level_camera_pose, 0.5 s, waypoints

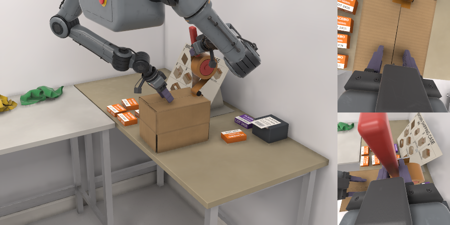R 119 580 1932, -32 50 81, 87 -20 46, 26. L -5 761 1860, 50 82 27, 48 0 -87, 50. Base. Camera 972, 0 41 91, 100 -1 0
R530645733468550581587480546026 L499690715550582527548500413050 B500500500

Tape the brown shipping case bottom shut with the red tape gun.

R530646733468550581587481546000 L495687722559580513523499403012
